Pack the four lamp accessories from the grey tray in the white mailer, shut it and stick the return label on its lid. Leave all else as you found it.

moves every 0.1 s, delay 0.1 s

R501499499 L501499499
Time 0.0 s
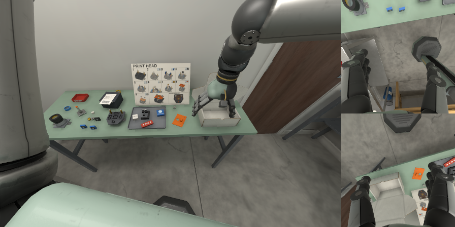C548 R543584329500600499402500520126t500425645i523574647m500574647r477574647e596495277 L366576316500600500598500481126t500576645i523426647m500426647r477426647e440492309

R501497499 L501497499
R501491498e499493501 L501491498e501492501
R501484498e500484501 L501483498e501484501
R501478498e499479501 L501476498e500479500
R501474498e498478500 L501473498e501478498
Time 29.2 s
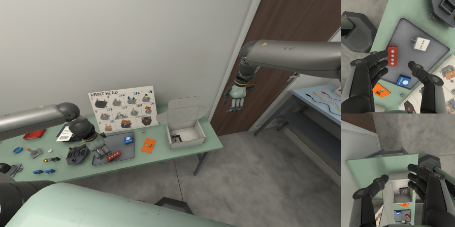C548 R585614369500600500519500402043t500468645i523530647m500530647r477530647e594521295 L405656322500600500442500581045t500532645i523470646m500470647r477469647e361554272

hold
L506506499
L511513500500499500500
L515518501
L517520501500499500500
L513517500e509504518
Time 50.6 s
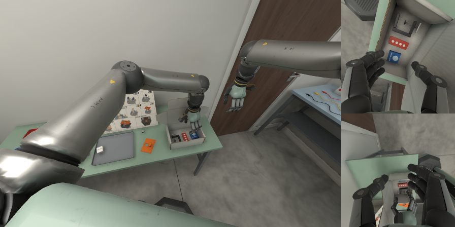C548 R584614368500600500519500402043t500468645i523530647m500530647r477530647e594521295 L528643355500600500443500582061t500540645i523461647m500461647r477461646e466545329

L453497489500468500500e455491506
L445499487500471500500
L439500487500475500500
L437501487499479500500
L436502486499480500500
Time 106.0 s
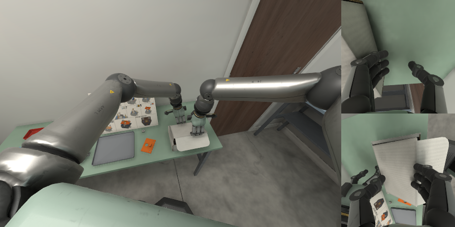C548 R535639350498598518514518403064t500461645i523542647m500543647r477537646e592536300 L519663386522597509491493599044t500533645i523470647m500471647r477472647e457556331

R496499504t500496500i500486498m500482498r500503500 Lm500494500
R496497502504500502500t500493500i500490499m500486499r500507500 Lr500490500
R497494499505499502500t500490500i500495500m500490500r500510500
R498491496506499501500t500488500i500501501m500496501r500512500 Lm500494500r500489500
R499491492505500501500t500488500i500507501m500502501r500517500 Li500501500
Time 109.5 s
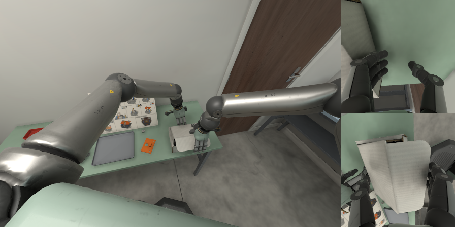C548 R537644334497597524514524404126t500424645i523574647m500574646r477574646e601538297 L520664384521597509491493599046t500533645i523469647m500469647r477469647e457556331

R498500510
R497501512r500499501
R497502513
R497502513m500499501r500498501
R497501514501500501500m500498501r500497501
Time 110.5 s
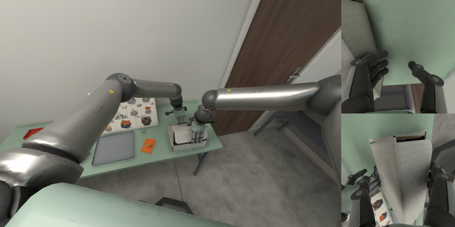C548 R535645347496596526515527405126t500424645i523575646m500575646r477575646e596541299 L520664384522597508491493599045t500533645i523469647m500470647r477470647e457556331

R498499510505501501500 Lr500498500
R498499508505501501500m500498501
R499498506504500500500
R499498504504500500500m500498501 Lr500497500
R499499503i500500501
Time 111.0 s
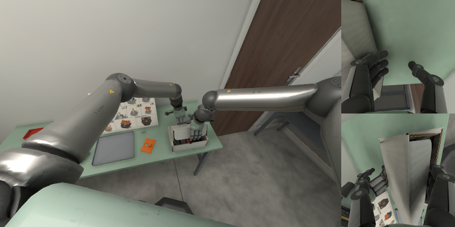C548 R534645353495594534514535407126t500424645i523573646m500574647r477575647e596542299 L520664384522597508491494599045t500533645i523469647m500470647r477471647e457556331

Ri500501500r500496501
Rm500498500
hold
Lr500496500
hold
Rt500502499
Rt500497498
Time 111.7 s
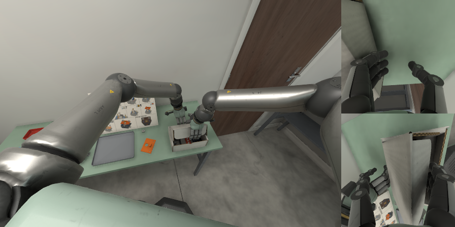C548 R534645354495593537514537408126t500424645i523574646m500573647r477573647e596542299 L520664384522597508491494599045t500533645i523469647m500470647r477470646e457556331

Rt500514505
Rt500521506
Rt500520506 Lr500496500
Rt500514503
Rt500510501 Lr500495501
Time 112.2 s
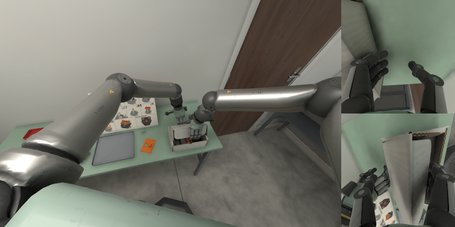C548 R534645354495593537514537408113t500442650i523574646m500573647r477573647e596542299 L520664384522597508491494599045t500533645i523469647m500470647r477470646e457556331

Rt500508500
Rt500507500
hold
hold
Rt500490496 Lr500497500
Rt500494497
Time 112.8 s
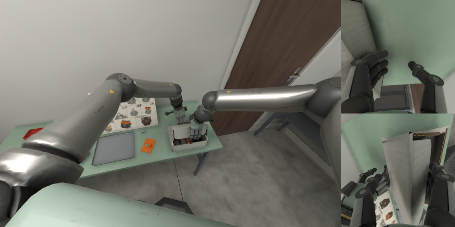C548 R534645354495593537514537408103t500452651i523574646m500573646r477574647e596542299 L520664384522597508491494599045t500533645i523469647m500470647r477469647e457556331

Rt500510500
Rt500516501
Rt500515500
Rt500510499
Rt500507498 Lr500498499
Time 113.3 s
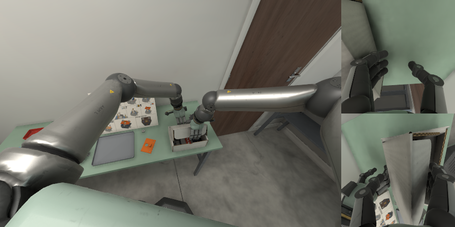C548 R534645354495593537514537408097t500458650i523574646m500573646r477574647e596542299 L520664384522597508491494599045t500533645i523469647m500470647r477469647e457556331

Rt500506498
hold
hold
hold
Lr500496501
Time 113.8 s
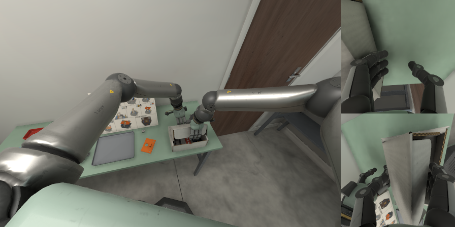C548 R534645354495593537514537408087t500468647i523574646m500573646r477573647e596542299 L520664384522597508491494599045t500533645i523469647m500470647r477470647e457556331

hold
Lr500496501
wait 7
R499500500497499500500
R498501500494498499500
R498501500492498498500
R499500500491499498500e485496506
R499499499491500499500
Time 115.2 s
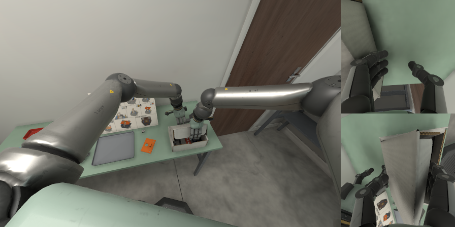C548 R533646355495595531516531406087t500469647i523574646m500573646r477573647e594542301 L520664384521597508491494599045t500533645i523469647m500470647r477469647e457556331

R499498498491500499500
R500498498491500498500
R500499498491500498500 Lr500498500
R500499497491500499500
R500500496491501499500t500507497
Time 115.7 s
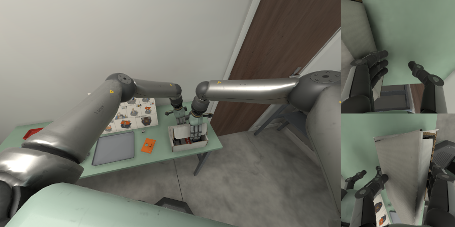C548 R534645354498599512517513402088t500468647i523574646m500573646r477573647e587540303 L520664384522597508491494599045t500533645i523469647m500470647r477469647e457556331

R500501496491500498500t500509497r500498501
R500501495491500498500
R500500496492500498500t500505499 Lr500501500
R500499496493500499500r500497501 Lr500502500
R500499497t500502500m500498501
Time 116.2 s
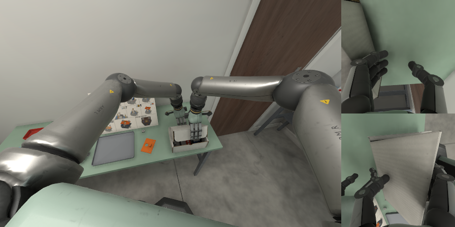C548 R534645353501600496517496402084t500471645i523574646m500573646r477573647e579541305 L520664384522597508491493599045t500533645i523469647m500470647r477467647e457556331

R500498499501500500500
R500495501506500501500
R500492502510500502500
R500491503512500502500t500502499
R500490504513500502500
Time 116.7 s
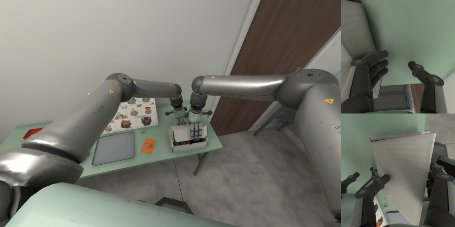C548 R534644353500600501517501402083t500472645i523574646m500573647r477573647e582540305 L520664384522597508491493599045t500533645i523469647m500470647r477469647e457556331

R499490504513501502500
R499491503512501502500
R499495502508500502500
hold
hold
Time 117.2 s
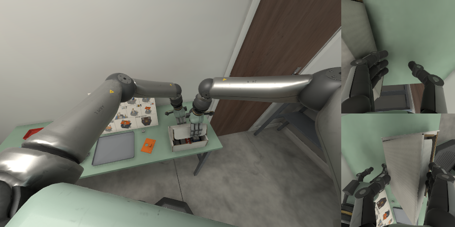C548 R533640356496598522516522404081t500474644i523574646m500573647r477573647e591538301 L520664384522597508491493599045t500533645i523469647m500470647r477470647e457556331

Lr500498500
hold
hold
R500502498496501499500
R500505497493501498500
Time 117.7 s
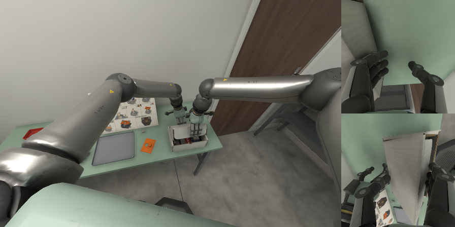C548 R533640356496597522516522404081t500474644i523574646m500573647r477573647e591538301 L520664384522597508491494599045t500533645i523469647m500470647r477470647e457556331

R500506497491501498500
R500506497490501499500 Lr500497499
R500505496489500498500 Lm500499500
R500503496489500498500 Lr500497500
R500502496489500498500
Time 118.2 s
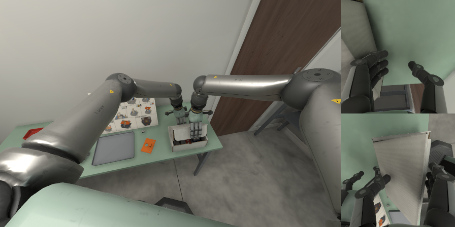C548 R534643354500600502516502401081t500474644i523574646m500573647r477573647e583540304 L520664384522597508491494599046t500533645i523469647m500469647r477470646e457556331

R500502495490500498500
R500502495493500499500
Rt500501500
R500498499503500500500 Lr500497501
R500495502508500501500
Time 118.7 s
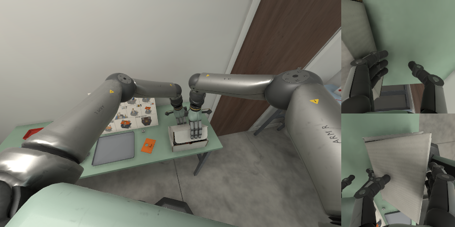C548 R534644353501599490516490402082t500473644i523574646m500573647r477573647e575542306 L520664384522597508491494599046t500533645i523469647m500469647r477469646e457556331

R500492504513501502500
R500491505516500502500
R500491505516500503500 Lr500499500
R500491504516500503500e521494492
R500494502515500502500
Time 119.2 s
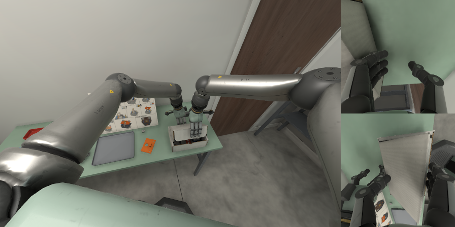C548 R533640356497599515515515402081t500474644i523574646m500573647r477574647e587538303 L520664384522597508491493599046t500533645i523469647m500469647r477469647e457556331

R500496500514500502500
R500500498513500502500
R500503496511500502500
R501506495510500502500 Lr500498499
R501506494510500502500
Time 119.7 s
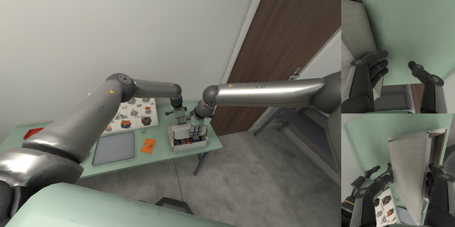C548 R533639356494593536515536408081t500474644i523574646m500573647r477574647e596538299 L520664384522597508491493599046t500533645i523469647m500469647r477470647e457556331

R500507494510500501500
R500506494509500501500 Lr500497500
R500504495507500501500
R500504496505500501500
R500503497 Lr500496501
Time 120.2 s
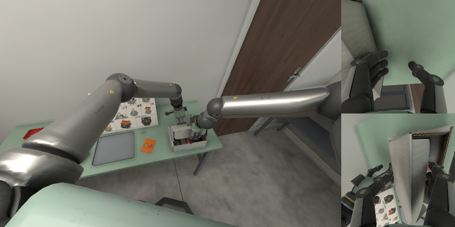C548 R534642353492586551513552415081t500474644i523574646m500573647r477573647e601542297 L520664384522597508491494599046t500533645i523469647m500469647r477471646e457556331

hold
hold
Rt500511499
Rt500515500
Rt500515500
Rt500511499
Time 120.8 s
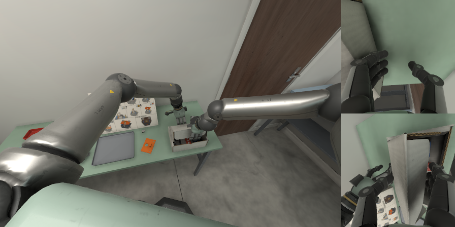C548 R534643353491585552513553416071t500483644i523574646m500573647r477573647e602543296 L520664384522597508491494599046t500533645i523469647m500469647r477469647e457556331

hold
Rt500505499
Rt500509496
hold
hold
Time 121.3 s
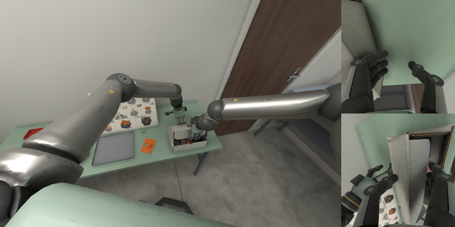C548 R534643353491585552513553416063t500492643i523574646m500573647r477573647e602543296 L520664384522597508491494599046t500533645i523469647m500469647r477468647e457556331

Rt500500501 Lr500499500
Rt500501500 Lr500502500
Rt500501499
Rt500503498
Rt500504497
R500502498498499500500t500506496
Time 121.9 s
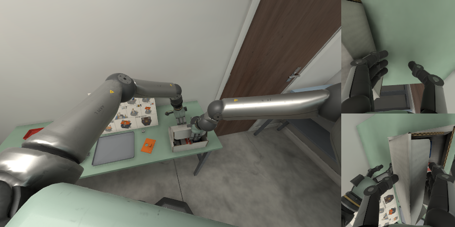C548 R534643353492585552513553416063t500492643i523574646m500573647r477573647e602543296 L520664384521597508491493599046t500533645i523469647m500469647r477469647e457556331

R500504497497499499500
R500504497496499499500
R500504497495500499500t500497503
R500504498494500499500
R499504499493500499500t500496504
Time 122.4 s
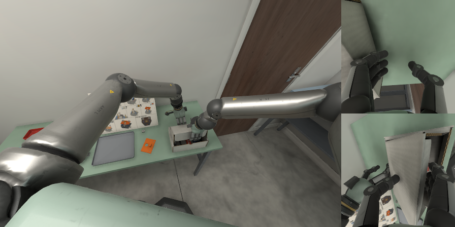C548 R534645352492588547515547413061t500494642i523574646m500573647r477573647e601543297 L520664384521597509491493599046t500533645i523469647m500469647r477469647e457556331

R499505500492500499500
R499505501492500499500t500502501
R500505500493500498500t500506498
R500504499493500498500
R500503498493500499500
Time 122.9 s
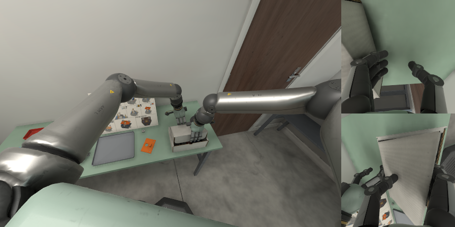C548 R534648352494594534516535408064t500492645i523574646m500573647r477573647e597543299 L520664384521597509491493599046t500533645i523469647m500469647r477469647e457556331

R500503497494501499500
R500504497494501499500t500500499
R500505496493500499500t500502497
R500505496493500499500t500502497e488500505
R500505496493500499500t500505496
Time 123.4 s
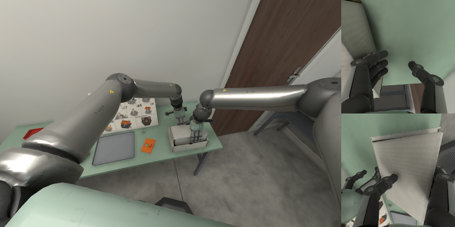C548 R534649352496597524516525404065t500490645i523574646m500573647r477573647e593543301 L520664384522597509491493599046t500533645i523469647m500469647r477469647e457556331

R500504497494500499500t500509494
R500504496495500499500t500515492
hold
hold
Rt500497505
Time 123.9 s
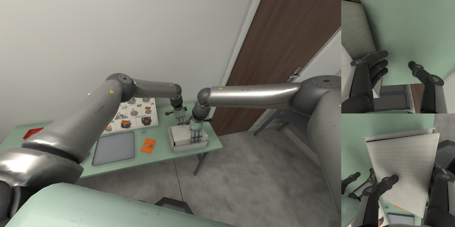C548 R534650350497599515517515403061t500495640i523575646m500574646r477574646e590543302 L520664384522597508491493599046t500533645i523469647m500469647r477469647e457556331

Rt500493508
R500501499499500500500t500492508
Rt500489507
Rt500490505
Rt500492501 L498498499t500498500i500502500m500502500r500502500
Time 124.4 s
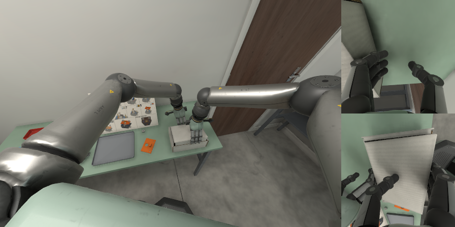C548 R534650350497599514517514402063t500492646i523575646m500573647r477573647e590543303 L520664384522597509491493599046t500533645i523469647m500469647r477469647e457556331

R499502500498500499500 L492490501t500495500i500506500m500505500r500506500
R499502499497501499500t500504497 L484481502t500491500i500509500m500508500r500509500
R499502499496501499500t500507496 L473474501t500489500i500505500m500510500r500506500
R500502498496500499500t500511495 L462471499501500500500t500495500i500505500m500505500r500506500
R500503497496500499500t500513494 L450477492503500501500t500495500i500505500m500505500r500505500
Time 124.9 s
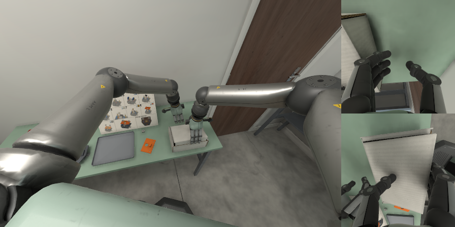C548 R534651350498599510516510402068t500487646i523575646m500573647r477573647e587543303 L513657385522597509491493599031t500525645i523476647m500476647r477476647e449550332

R500504497495500499500t500516493 L442486485505500503500t500496498i500504499m500502499r500503499e445478494
R500505497495500499500t500516492 L438492482505500503500t500498500i500501500m500501500r500502500e445485490
R500504497495500500500 L437495481505500503500t500497499i500502499m500501499r500502499e440495485
R500504497496500500500 L436496480504500503500t500492498i500504499m500504499r500505499e438503480
R501503498496500499500t500485507 L437496481504499503500t500499500i500501500m500500501r500501500e442505476
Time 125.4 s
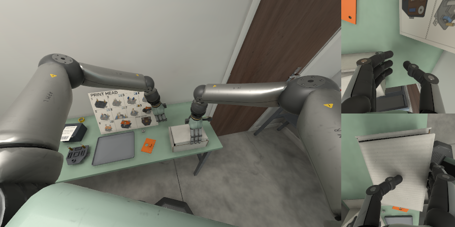C548 R534652350499600503517503401053t500502638i523575646m500573647r477573647e584544304 L482649378518597517491484598022t500520644i523481646m500480646r477481646e417540327

R501503498496500499500t500476510 L437496481505499503500t500502501i500499501m500500501r500499501e444508471
R501503498497500499500t500473511 L436496481505500503500m500499501e443511464
R501503499498500500500t500472508 L437495481505500503500
R501503500498500500500t500479505 L437494481505499503500r500499500
R501503499498500500500t500493502 L438494481505499503500e455511450
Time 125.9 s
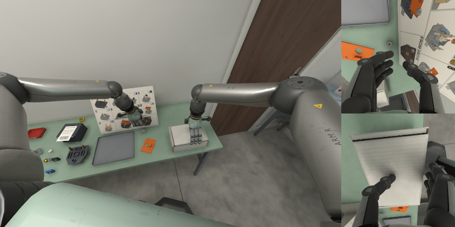C548 R535653349501600496517496402071t500482647i523575646m500572647r477571648e581545306 L447647368513596526491475596021t500520645i523481647m500481647r477482647e385545309

R501503499498500499500t500511497 L438495481505499503500
R501503499498500499500t500522493 L436495480505499504500
R501503498 L436495480505500503500
R502502499t500514495 L436496479504500503500
R502501498499500500500 L437496480505499503500
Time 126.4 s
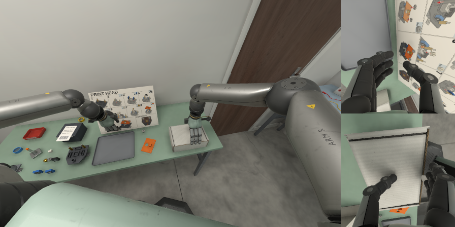C548 R535654349502600493517492402062t500491644i523575646m500572647r477571648e579546306 L412645358509593536492465593021t500520645i523481647m500481647r477481647e363552277

R502501498 L436495480505499503500
R501501499 L436494479505499503500
R500501499 L437494479505499503500e499513453
L438494480505500503500e501511457
R501500499 L438493480505500503500e503508464
